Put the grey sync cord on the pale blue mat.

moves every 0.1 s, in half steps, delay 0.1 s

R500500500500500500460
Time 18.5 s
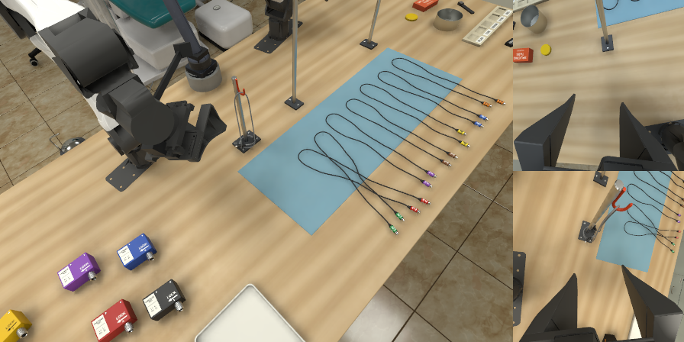C556 R470606348542589519587467464075 L551617492543588481414533461075

R503502504504500499460
R508506511511502496460
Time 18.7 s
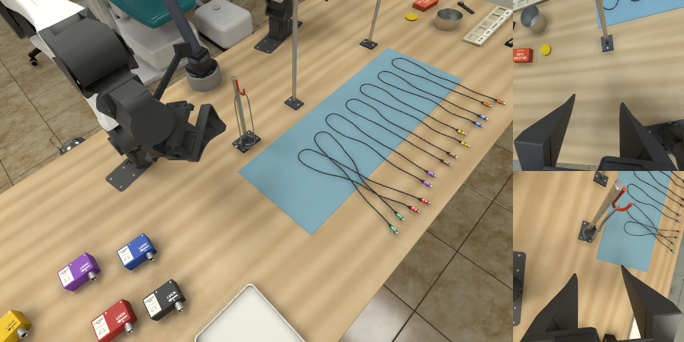C556 R470606348542589519587467464051 L551617492543588481414533461075

R516510520523502492479
R525518528537502489500
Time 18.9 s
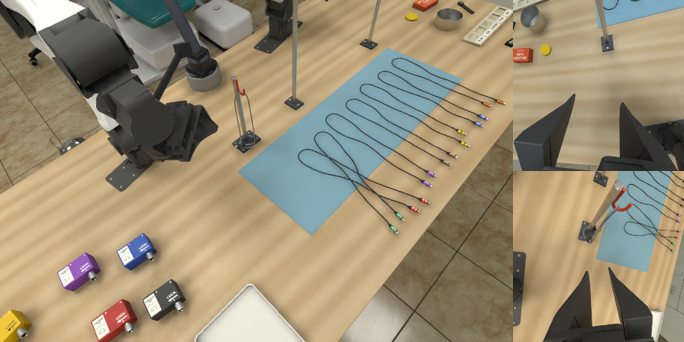C556 R470607348542588521587467463030 L551617492543588481414533461075

R531522535547502490500
R537520536551502491500
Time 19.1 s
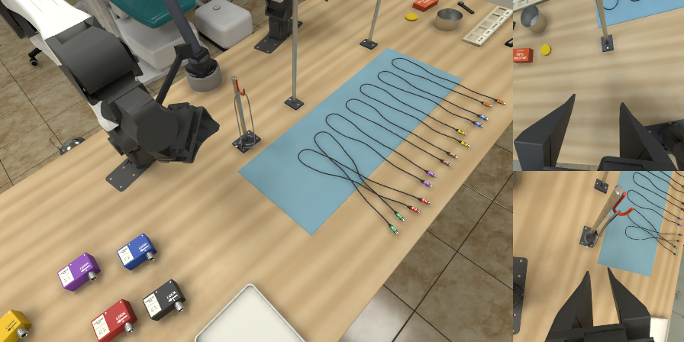C556 R471609351543586529587470460030 L551617492543588481414533461075

R539514536551502491500
R539508536552502493500
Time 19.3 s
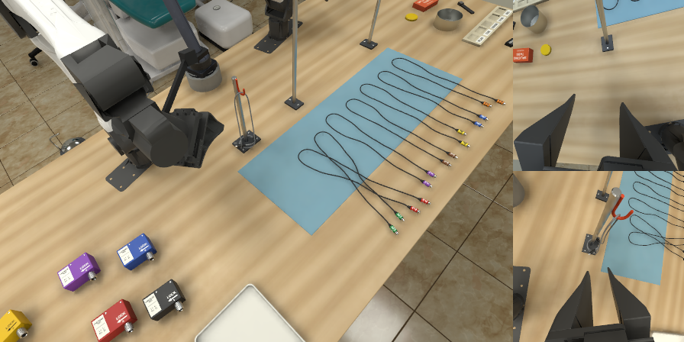C556 R472611352543583536587474457030 L551617492543588481414533461075

R535504537548500496500
R530500533542500499500
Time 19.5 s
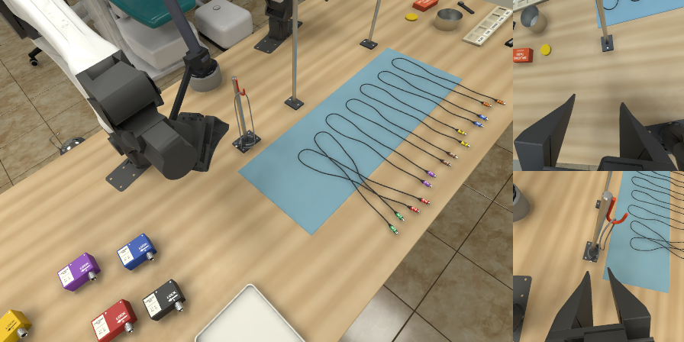C556 R475612355543577547587480454030 L551617492543588481414533461075

R523496528534500498500
R518494523
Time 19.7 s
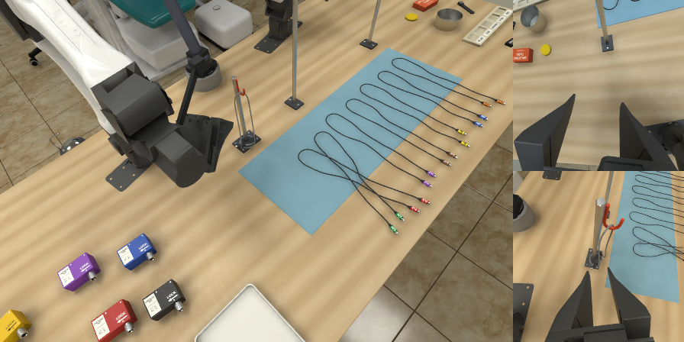C556 R477612357542573554587484453030 L551617492543588481414533461075

R513494518518502499500
hold
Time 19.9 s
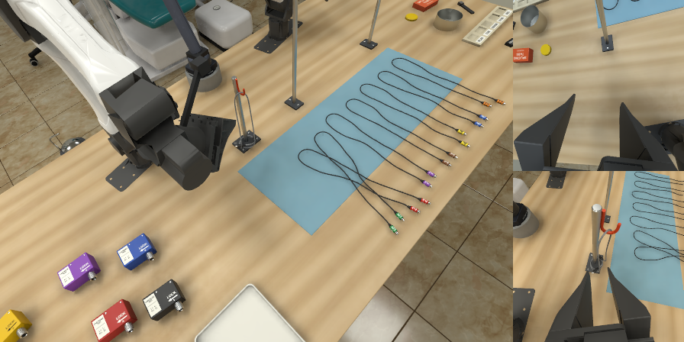C556 R478612358543571556587485453030 L551617492543588481414533461075

hold
hold
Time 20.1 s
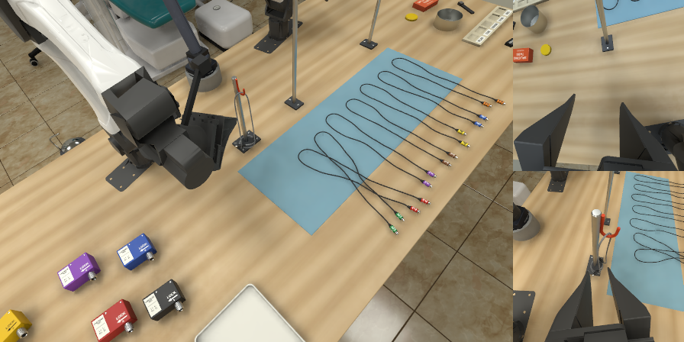C556 R478611358543570557587486452030 L551617492543588481414533461075

R508502509
R518502523
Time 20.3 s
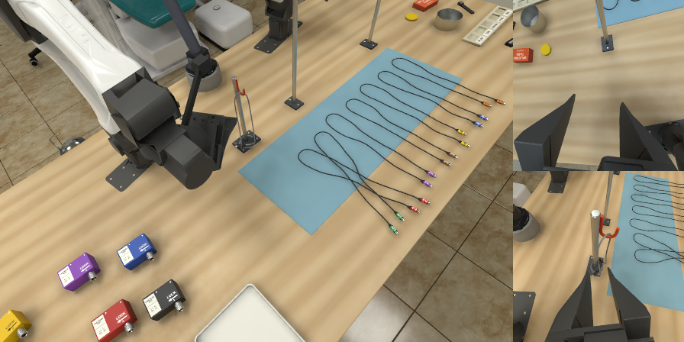C556 R478611358543570557587486452030 L551617492543588481414533461075

R529504538
R532504541
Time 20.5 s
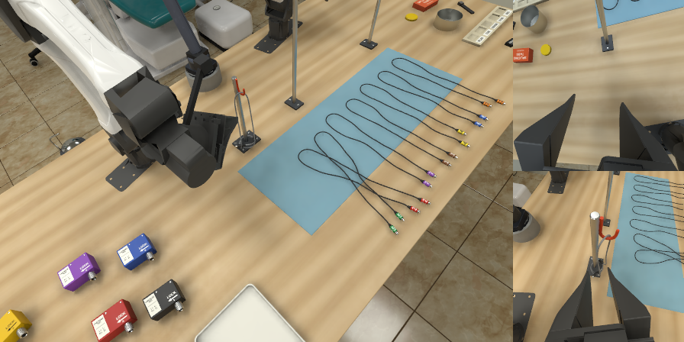C556 R479612360542570558587487453030 L551617492543588481414533461075

R530500533
R524496518
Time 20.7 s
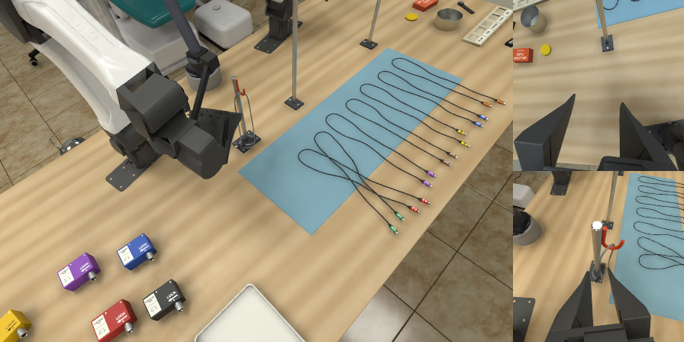C556 R481613364540570560588488454030 L551617492543588481414533461075

hold
hold
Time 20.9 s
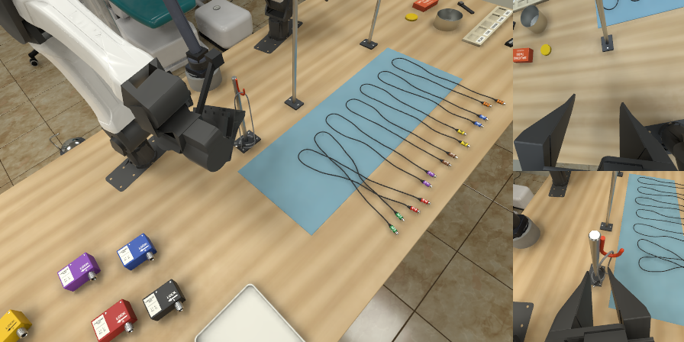C556 R482613364541570559587488453030 L551617492543588481414533461075

hold
R503494506503502495470
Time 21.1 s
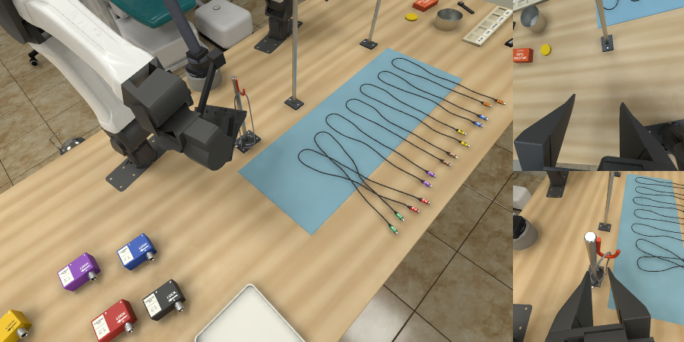C556 R483613364542570558587488452030 L551617492543588481414533461075

hold
hold
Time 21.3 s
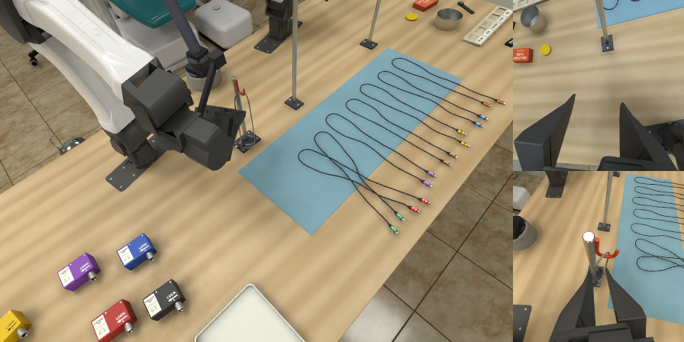C556 R483613364542569558587488452002 L551617492543588481414533461075

hold
hold
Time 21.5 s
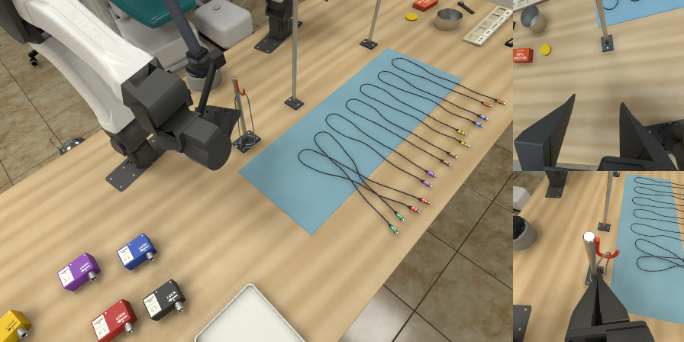C556 R483613364542569558587488452000 L551617492543588481414533461075

hold
hold
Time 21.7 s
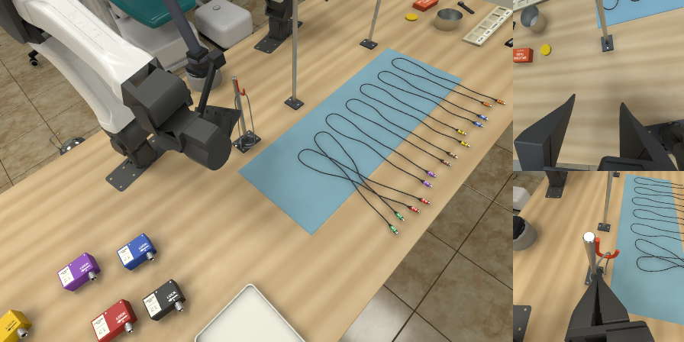C556 R483613364542569558587488452000 L551617492543588481414533461075

R501494506502500498500
hold
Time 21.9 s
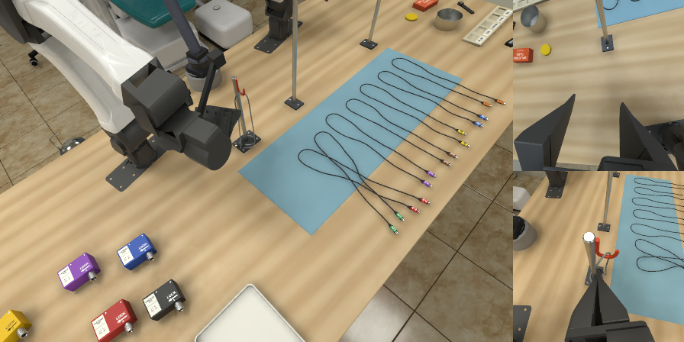C556 R483613364542569558587488452000 L551617492543588481414533461075

hold
hold
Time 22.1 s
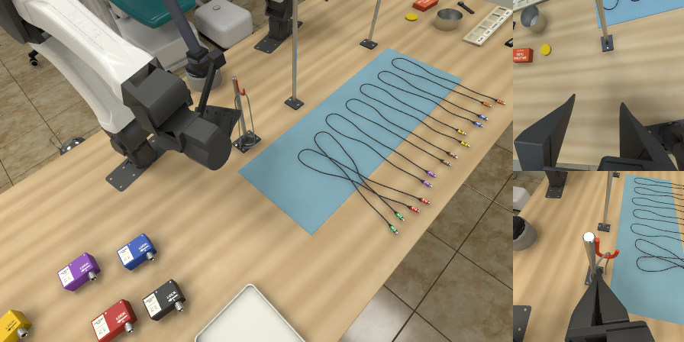C556 R483613364542569558587488452000 L551617492543588481414533461075

hold
hold
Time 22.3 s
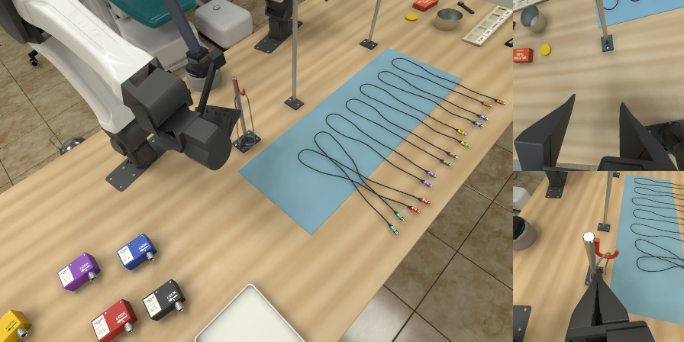C556 R483613364542569558587488452000 L551617492543588481414533461075

R501470496
R503444485
R509412470
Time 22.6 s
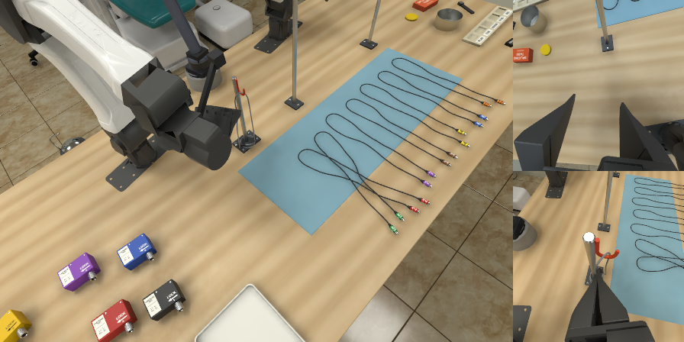C556 R483613364542569558587488452000 L551617492543588481414533461075

R520388454
R540394438504502499500
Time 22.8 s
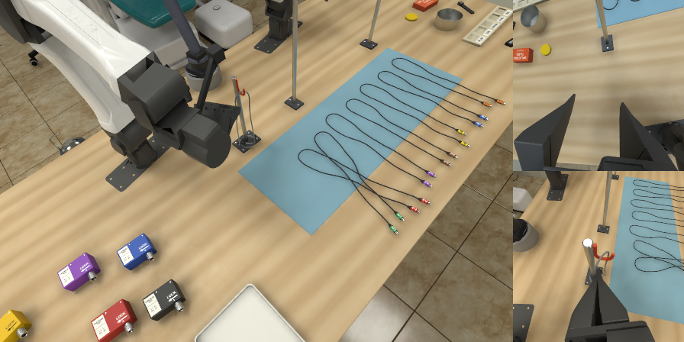C556 R484606361544569557586486451000 L551617492543588481414533461075

R559414429509504505500
R583442427512504508500
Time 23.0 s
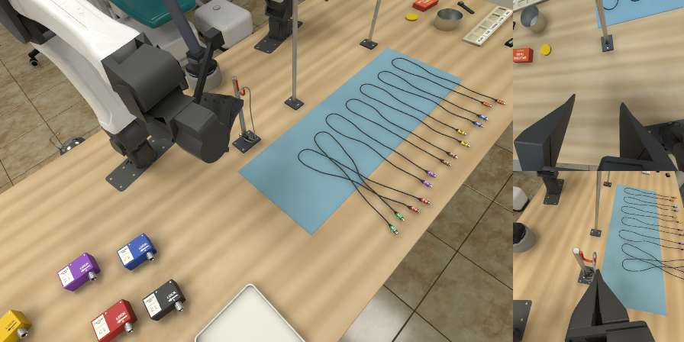C556 R488597356546569555585483450000 L551617492543588481414533461075

R605462425512504508500
R621478426511504506500
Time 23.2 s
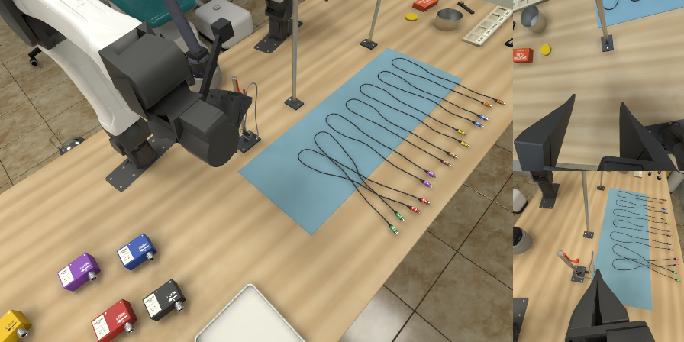C556 R495593350545569556585485450000 L551617492543588481414533461075

R632488428511506504500
R634494428511510502500
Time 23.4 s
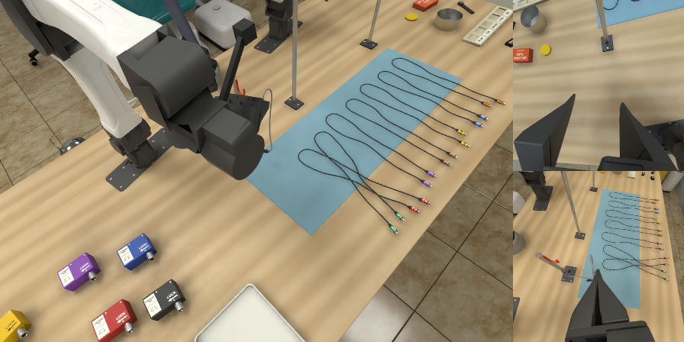C556 R504591343545569556585486449000 L551617492543588481414533461075

R636498429512512498500
R633496424510518496500
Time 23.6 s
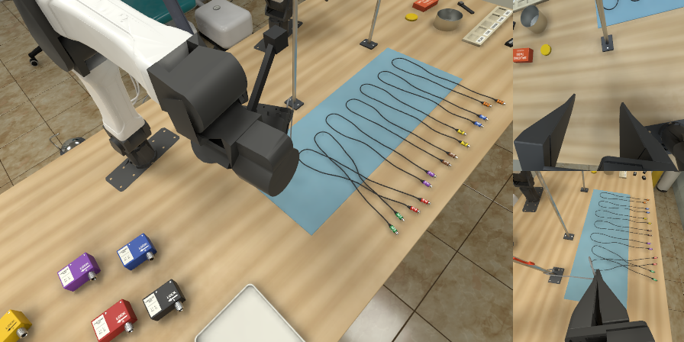C556 R514591337547569555584485448000 L551617492543588481414533461075

R632496420510520496500
R620496422509524494500
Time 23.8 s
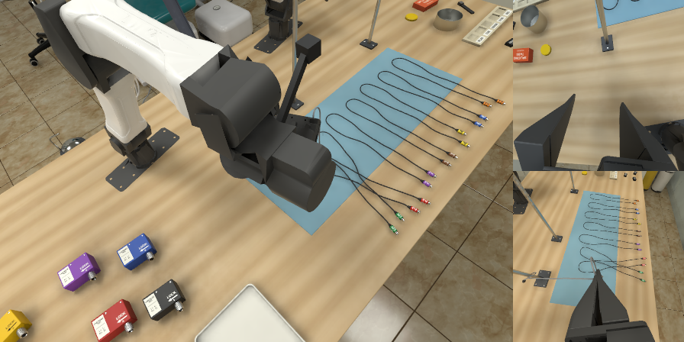C556 R524591331550568554582484445000 L551617492543588481414533461075

R607498428511524494500
R593502437511526494500
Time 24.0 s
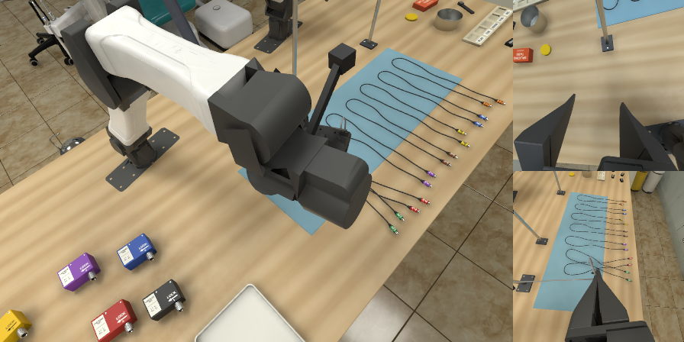C556 R531591325553567551579482442000 L551617492543588481414533461075

R589500438511526492500
R579500441508524490500
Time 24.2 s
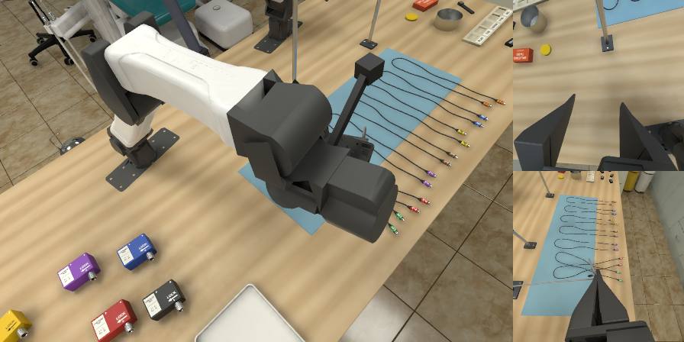C556 R539591320557566549575482436000 L551617492543588481414533461075

R570498449508522490500
R550500463
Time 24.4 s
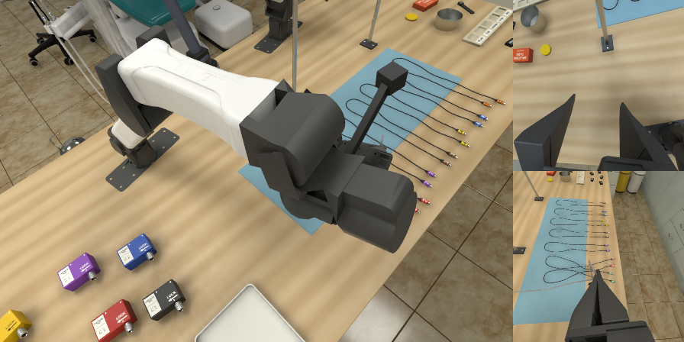C556 R544591316562564546571480432000 L551617492543588481414533461075

hold
hold
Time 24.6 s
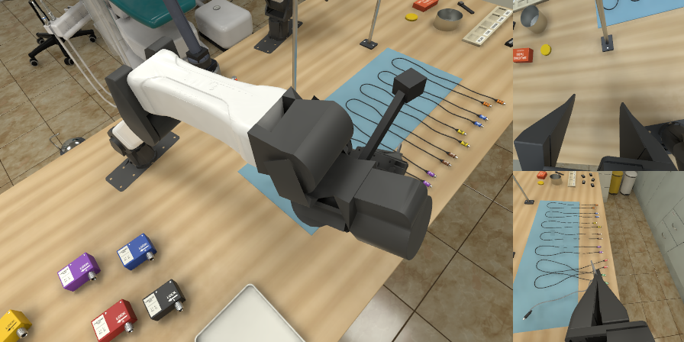C556 R547590313564563544568480429000 L551617492543588481414533461075

hold
hold
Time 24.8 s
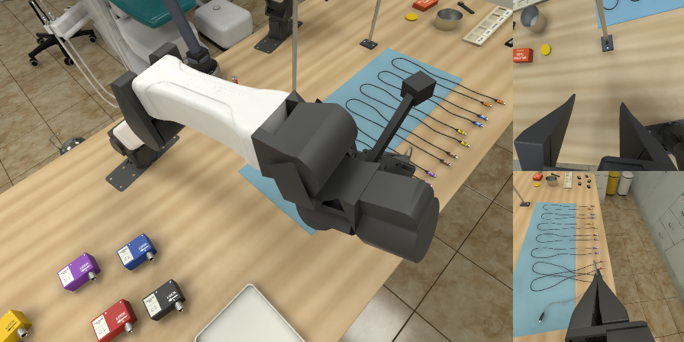C556 R548590312565563543567480428000 L551617492543588481414533461075

hold
hold
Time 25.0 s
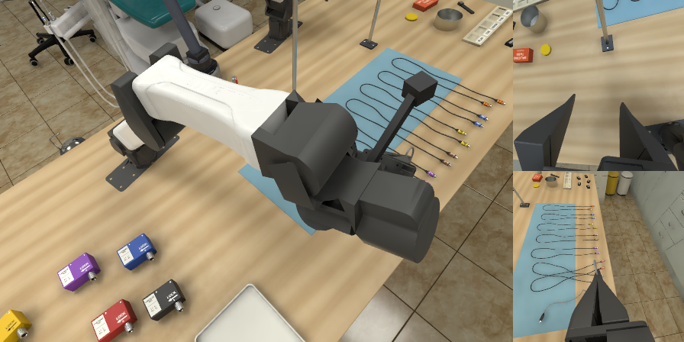C556 R548590312565563543567480428000 L551617492543588481414533461075

hold
hold
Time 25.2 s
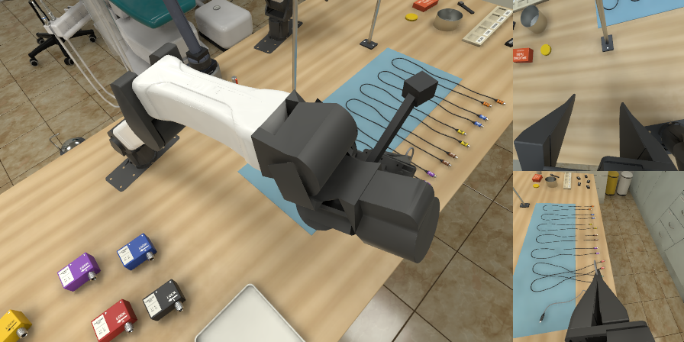C556 R548590312565563543566481428000 L551617492543588481414533461075

hold
hold
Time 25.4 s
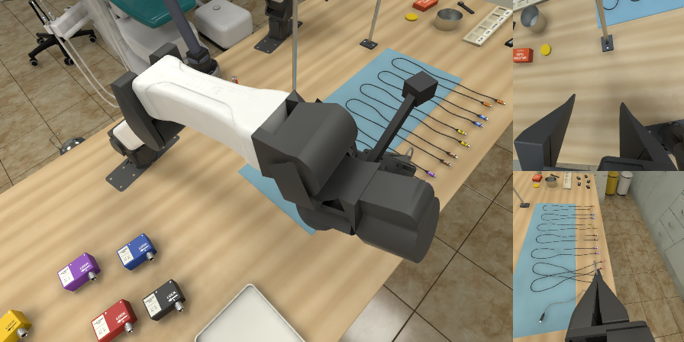C556 R548590312565563543566481428000 L551617492543588481414533461075

hold
hold
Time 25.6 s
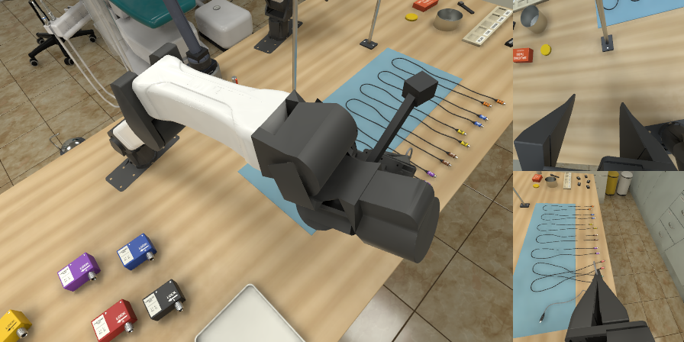C556 R548590312565563543566481428000 L551617492543588481414533461075

hold
hold
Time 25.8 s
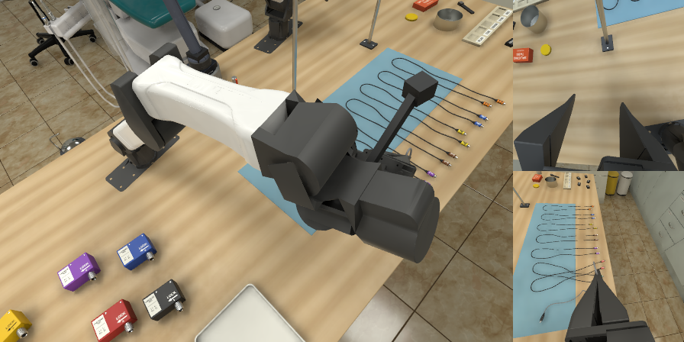C556 R548590312565563543566481428000 L551617492543588481414533461075

hold
hold
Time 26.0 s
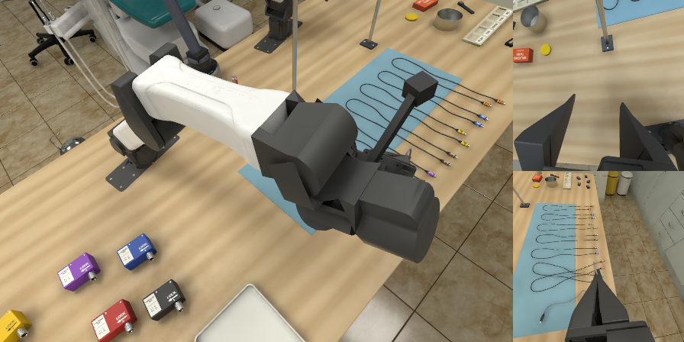C556 R548590312565563543566481428000 L551617492543588481414533461075

hold
R482504515504500499500
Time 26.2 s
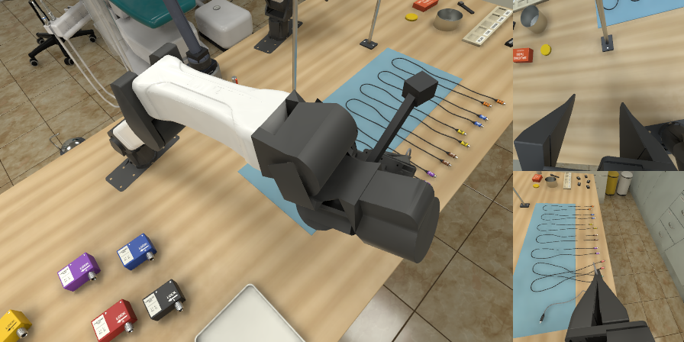C556 R548590312565563543566481428000 L551617492543588481414533461075

R455504534502500502500
R417502557503502506500
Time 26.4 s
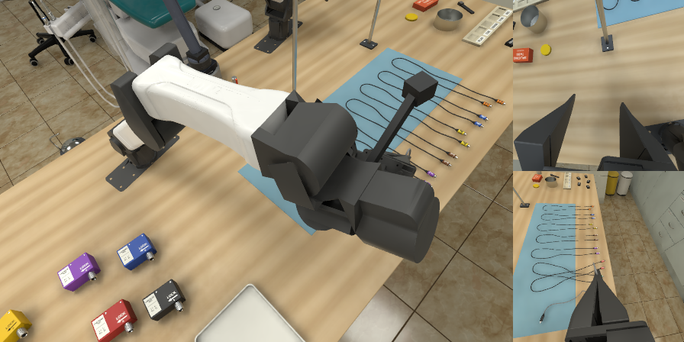C556 R548590312565562543566480428000 L551617492543588481414533461075

R392476570496502501500
R385452573487502494500
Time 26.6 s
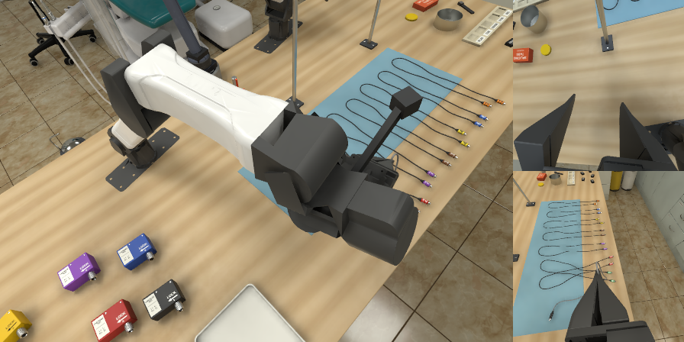C556 R540597318559565548568492427000 L551617492543588481414533461075

R383450571484500493500
R382474569485500497500
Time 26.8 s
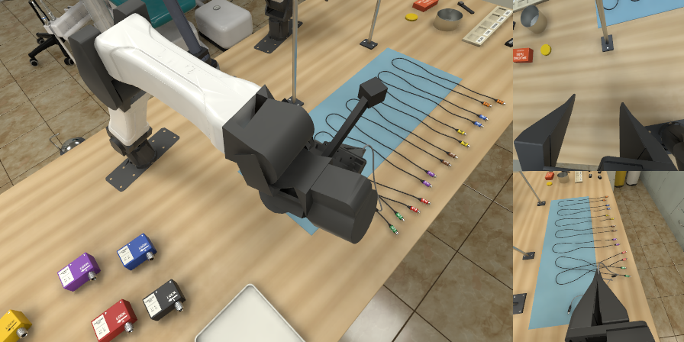C556 R531594324559565547568491427000 L551617492543588481414533461075

R384510565486500502500
R396556555489502508500
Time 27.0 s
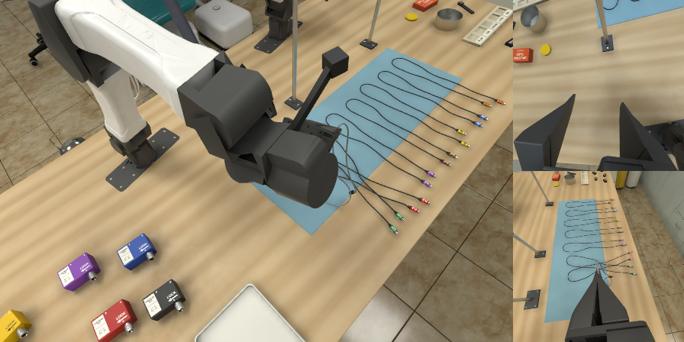C556 R522590331560565546568489427000 L551617492543588481414533461075

R415592545488502510500
R442620528488500510500
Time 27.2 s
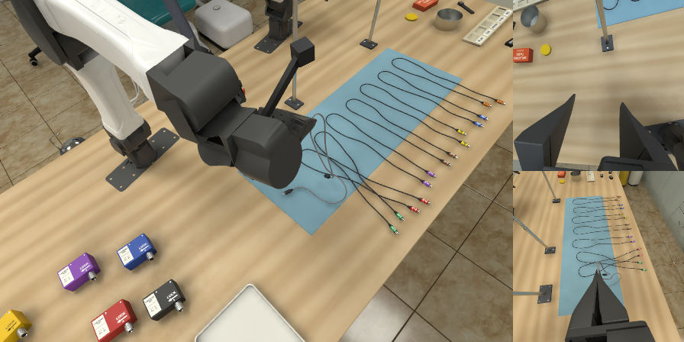C556 R514594336558567546568491427000 L551617492543588481414533461075

R464638514485500509500
R484642503485498507500
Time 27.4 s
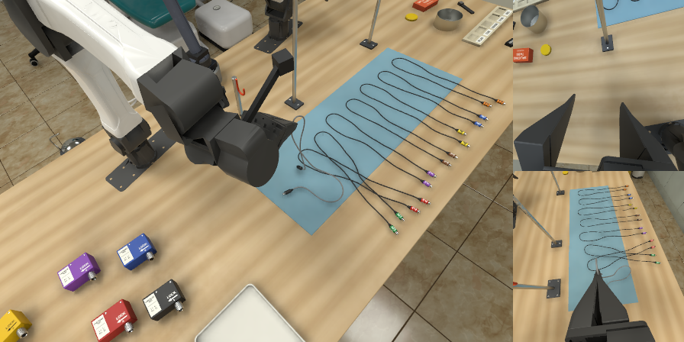C556 R508603340555570546568495427000 L551617492543588481414533461075

R495638495483498505500
R504630489483498505500
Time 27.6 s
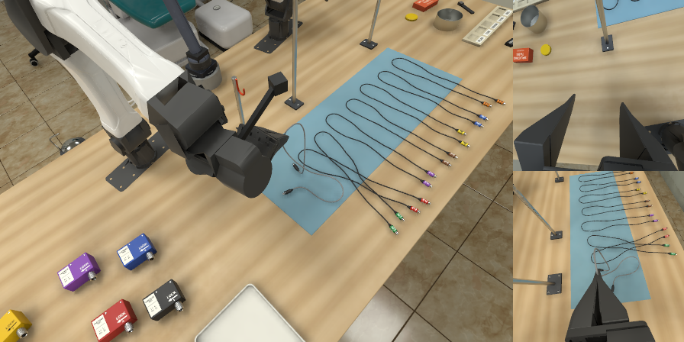C556 R506614341552572545568497427000 L551617492543588481414533461075

R508626488483498505500
R509608492485498505500
